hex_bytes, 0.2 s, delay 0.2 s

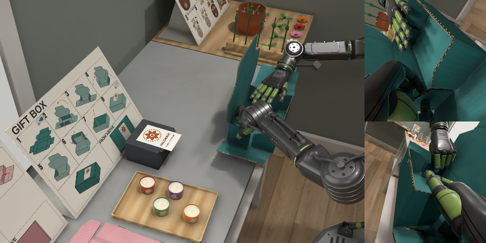R 329 939 1168, -13 90 -42, -59 -41 -69, 27, tips 55 104 75, 27 140 101, 4 150 106, -17 145 98, -40 121 87. L 189 908 1004, -40 90 18, -40 1 -92, 0, tips 18 -38 105, 20 -52 107, 7 -45 62, -10 -43 56, -22 -42 51. Base. Camera 948, 1 65 76, 100 -1 0

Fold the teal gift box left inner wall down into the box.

7FC802803800800800B8D8008008008008008008008008008008008008038097EB7FE800804800800800FFF800800800800800800800800800800800800800800800800800800
